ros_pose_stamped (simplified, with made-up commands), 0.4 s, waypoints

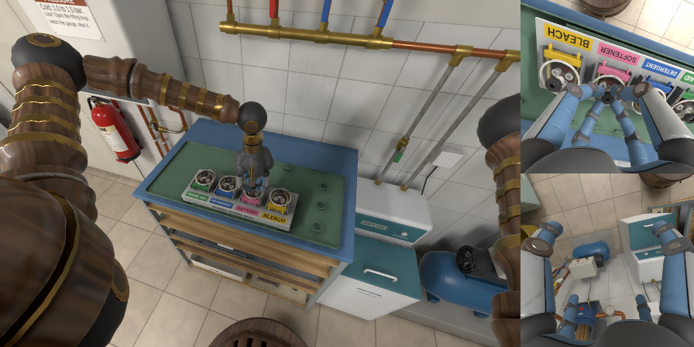R 516 -705 259, 0 0 -100, 84 54 0, 195, tips 0 -110 179, 109 0 179, 0 109 179, -109 0 179. L 566 200 96, 0 0 -100, -89 46 0, 22, tips 0 21 179, 20 -1 178, 0 -20 179, -22 0 179. Base. Camera 112 24 708, 63 21 -75, 32 -95 0
right_pose: {position: {x: 0.5162, y: -0.7054, z: 0.2591}, orientation: {x: -0.479, y: -0.878, z: 0.000, w: 0.001}}
right_gripper: {position: 0.1954}
right_thumb: {thumb_x: 0.0000, thumb_y: -0.1096, thumb_z: 0.1789}
right_index: {index_x: 0.1094, index_y: 0.0000, index_z: 0.1790}
right_middle: {middle_x: 0.0000, middle_y: 0.1094, middle_z: 0.1790}
right_ring: {ring_x: -0.1094, ring_y: 0.0000, ring_z: 0.1790}
left_pose: {position: {x: 0.5655, y: 0.1998, z: 0.0957}, orientation: {x: -0.519, y: 0.855, z: 0.000, w: 0.000}}
left_gripper: {position: 0.0218}
left_thumb: {thumb_x: 0.0000, thumb_y: 0.0211, thumb_z: 0.1790}
left_index: {index_x: 0.0197, index_y: -0.0007, index_z: 0.1784}
left_middle: {middle_x: 0.0000, middle_y: -0.0203, middle_z: 0.1790}
left_ring: {ring_x: -0.0217, ring_y: -0.0004, ring_z: 0.1793}
base: {forward: 0.0000, left: 0.0000, turn_left: 0.000}

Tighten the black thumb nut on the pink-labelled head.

right_pose: {position: {x: 0.5165, y: -0.7052, z: 0.2592}, orientation: {x: -0.479, y: -0.878, z: 0.001, w: 0.001}}
left_pose: {position: {x: 0.5655, y: 0.2002, z: 0.0953}, orientation: {x: -0.799, y: 0.601, z: 0.002, w: -0.001}}
left_gripper: {position: 0.0325}
left_thumb: {thumb_x: 0.0000, thumb_y: 0.0251, thumb_z: 0.1790}
left_index: {index_x: 0.0247, index_y: -0.0007, index_z: 0.1784}
left_middle: {middle_x: -0.0010, middle_y: -0.0268, middle_z: 0.1778}
left_ring: {ring_x: -0.0257, ring_y: 0.0006, ring_z: 0.1783}
base: {forward: 0.0001, left: 0.0000, turn_left: 0.000}
